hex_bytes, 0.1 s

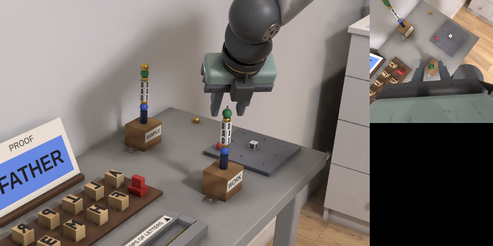R 93 406 979, -8 86 51, 99 0 16, 34. Camera 572, 2 41 91, 100 -5 0

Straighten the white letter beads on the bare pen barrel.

7EE8008207718258BBA82
